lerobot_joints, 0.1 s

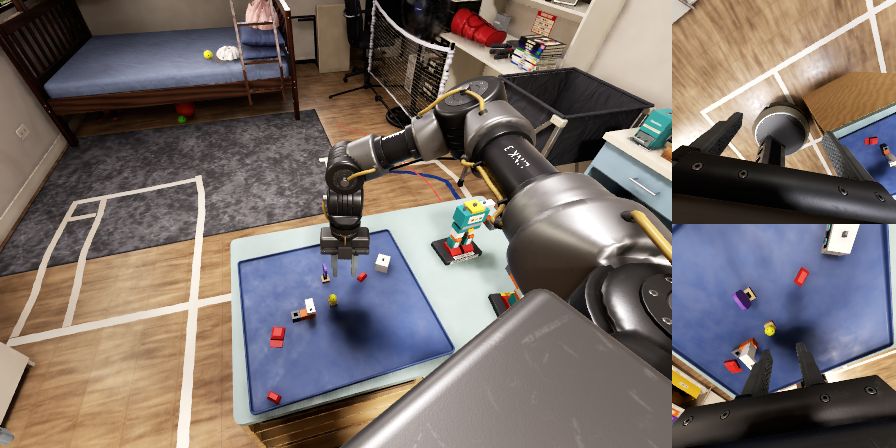R joints 88 40 -119 93 -61 7 -3, 485 -318 139, -15 10 -98, -56 -83 0, 34. L joints 117 48 -125 133 -67 3 -162, 399 320 299, 0 -1 -100, 48 -88 1, 110. Torso joints 800. Base. Camera 117 -46 777, 58 -39 -72, -56 -83 0
{"right_j1.pos": 88.1, "right_j2.pos": 39.9, "right_j3.pos": -119.2, "right_j4.pos": 92.6, "right_j5.pos": -60.6, "right_j6.pos": 7.4, "right_j7.pos": -3.4, "right_grip.pos": 31, "left_j1.pos": 116.9, "left_j2.pos": 48.2, "left_j3.pos": -125.4, "left_j4.pos": 132.6, "left_j5.pos": -67.1, "left_j6.pos": 3.4, "left_j7.pos": -162.0, "left_grip.pos": 100, "t1.pos": 800.0, "forward.pos": 0.0, "left.pos": 0.0, "turn_left.pos": 0.0}

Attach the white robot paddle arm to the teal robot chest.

{"right_j1.pos": 86.2, "right_j2.pos": 30.4, "right_j3.pos": -120.2, "right_j4.pos": 88.4, "right_j5.pos": -59.2, "right_j6.pos": 8.6, "right_j7.pos": -6.4, "right_grip.pos": 31, "left_j1.pos": 116.9, "left_j2.pos": 48.2, "left_j3.pos": -125.4, "left_j4.pos": 132.6, "left_j5.pos": -67.1, "left_j6.pos": 3.4, "left_j7.pos": -162.0, "left_grip.pos": 100, "t1.pos": 800.4, "forward.pos": 0.0, "left.pos": 0.0, "turn_left.pos": 0.0}
